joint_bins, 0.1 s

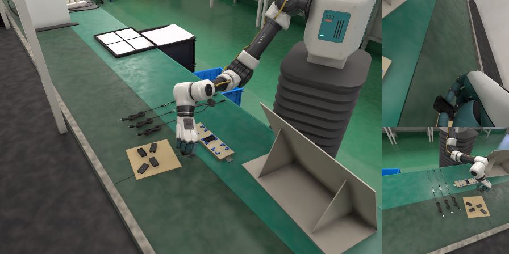R joints 25 22 85 43 -73 -52, 568 -327 46, 18 -13 -98, 70 71 3, 10, tips 17 30 106, 17 65 108, 6 44 67, -10 41 60, -22 40 54. Torso joints 328. Base. Camera 1271 106 810, -68 -40 -61, -50 86 -1

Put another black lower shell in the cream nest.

117 127 146 130 122 127 16 128 128 128 128 128 128 128 128 128 128 128 128 128 128 128 128 128 128 128
